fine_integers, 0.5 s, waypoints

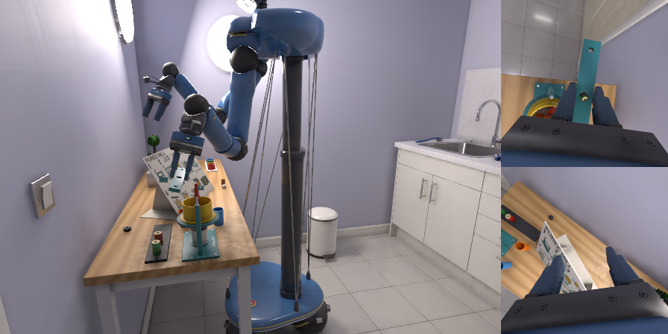R 511 210 422, 35 35 -87, 89 -43 18, 70. L 206 675 289, 13 49 -86, 93 25 28, 30. Base. Camera -126 1470 526, 15 -96 -25, -99 -14 -2
51088,20956,42197,-24568,-16225,-7543,7006,20627,67533,28875,-16680,-23297,-7265,2969,0,0,0

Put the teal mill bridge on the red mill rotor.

50906,21406,42195,-24591,-16263,-7540,7005,20207,64641,28897,-16210,-23268,-6359,2024,-29,64,11
